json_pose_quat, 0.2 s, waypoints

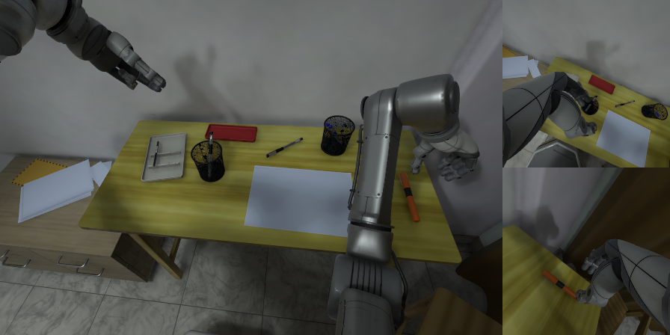R 621 -525 147, 0 0 -100, 14 -99 0, 44, tips 14 20 134, 25 81 135, 6 81 135, -11 82 131. L 611 74 352, 0 -70 -71, -64 -54 54, 44, tips 14 -21 134, 25 -81 136, 7 -81 135, -11 -43 71. Base. Camera 199 -199 627, 61 14 -78, 16 -99 -6
{"right": {"position": [0.621, -0.525, 0.147], "rotation": [0.000, -0.997, -0.071, 0.000], "gripper": 0.044, "thumb": [0.014, 0.020, 0.134], "index": [0.025, 0.081, 0.135], "middle": [0.006, 0.081, 0.135], "ring": [-0.011, 0.082, 0.131]}, "left": {"position": [0.611, 0.074, 0.352], "rotation": [0.358, 0.869, -0.316, 0.131], "gripper": 0.044, "thumb": [0.014, -0.021, 0.134], "index": [0.025, -0.081, 0.136], "middle": [0.007, -0.081, 0.135], "ring": [-0.011, -0.043, 0.071]}, "base": [0.000, 0.000, 0.000]}

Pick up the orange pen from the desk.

{"right": {"position": [0.621, -0.525, 0.144], "gripper": 0.045, "middle": [0.006, 0.082, 0.135], "ring": [-0.011, 0.081, 0.131]}, "left": {"position": [0.611, 0.074, 0.349], "gripper": 0.045, "index": [0.026, -0.081, 0.136], "middle": [0.007, -0.082, 0.135]}, "base": [0.000, 0.000, -0.001]}
